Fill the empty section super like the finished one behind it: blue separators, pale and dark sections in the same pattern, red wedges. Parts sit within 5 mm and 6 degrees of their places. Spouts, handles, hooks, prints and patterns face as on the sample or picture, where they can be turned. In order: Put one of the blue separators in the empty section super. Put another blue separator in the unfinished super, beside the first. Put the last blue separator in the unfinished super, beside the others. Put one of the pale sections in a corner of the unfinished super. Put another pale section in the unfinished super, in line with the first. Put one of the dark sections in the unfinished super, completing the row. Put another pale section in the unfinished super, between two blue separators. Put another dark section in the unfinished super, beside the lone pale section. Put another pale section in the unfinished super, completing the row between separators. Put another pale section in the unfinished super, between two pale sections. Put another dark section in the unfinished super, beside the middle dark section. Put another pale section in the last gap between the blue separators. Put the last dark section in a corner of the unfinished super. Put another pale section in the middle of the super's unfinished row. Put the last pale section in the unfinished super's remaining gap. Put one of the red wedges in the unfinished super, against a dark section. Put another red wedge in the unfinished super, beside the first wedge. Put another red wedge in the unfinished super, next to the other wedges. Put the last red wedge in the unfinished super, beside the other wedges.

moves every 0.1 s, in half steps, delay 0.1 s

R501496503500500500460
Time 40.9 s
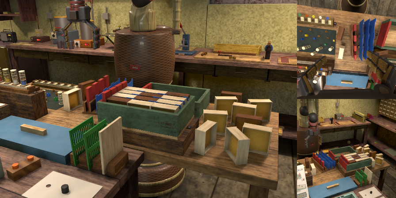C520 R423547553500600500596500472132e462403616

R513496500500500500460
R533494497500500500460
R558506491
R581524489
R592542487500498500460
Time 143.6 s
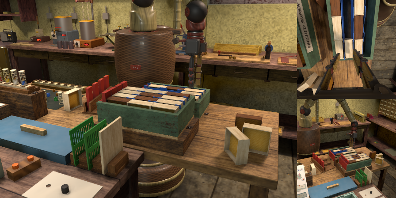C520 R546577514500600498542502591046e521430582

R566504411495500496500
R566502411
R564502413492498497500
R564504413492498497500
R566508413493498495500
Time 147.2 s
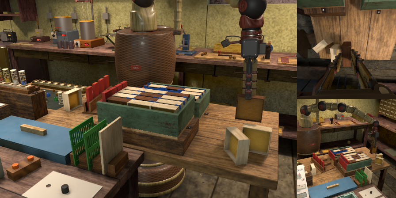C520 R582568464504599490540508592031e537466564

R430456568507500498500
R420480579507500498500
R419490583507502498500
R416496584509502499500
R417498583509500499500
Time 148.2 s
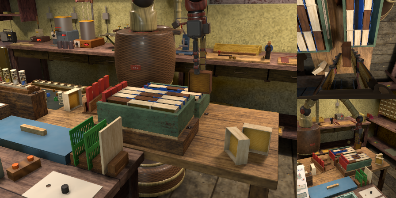C520 R544558502509600499541497591031e514424583

R417502581507500498500
R423504576507500498500
R432508571507500498500
R449510552
R467510533504500499500
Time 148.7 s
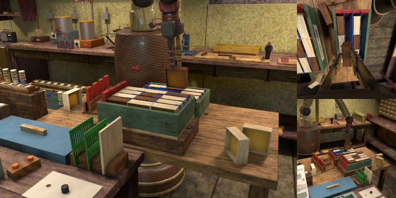C520 R523560522511599504542491591031e503415591

R484508515
R493508508
hold
hold
hold
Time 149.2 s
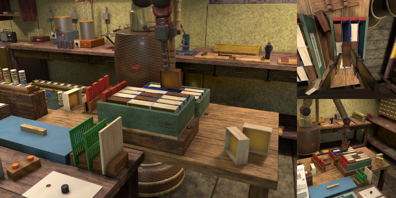C520 R519563527511599507542489590031e501415591

hold
R497502501
R497508501
R497516501
R497518501497502501500
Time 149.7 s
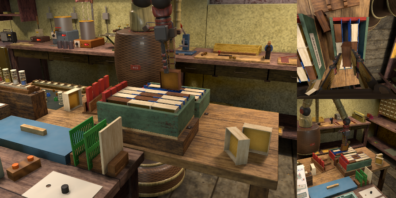C520 R519564527511599507542489590031e501416591

R501516509490500505500
R506512519482500508500
R506510524477500511500
R507518522479500510500
R506534513487500506500
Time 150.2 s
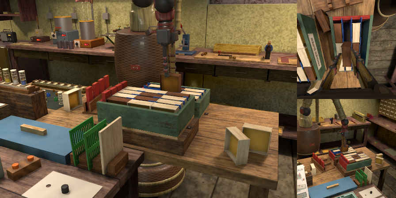C520 R520569529506600495542502591031e504415594

R505546504
R504552499
R504548499
R504534501
R501522504498500499512
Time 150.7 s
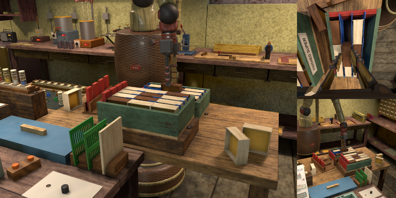C520 R521581530503599490542507590031e507422589

R499510504
R499504504
hold
hold
hold
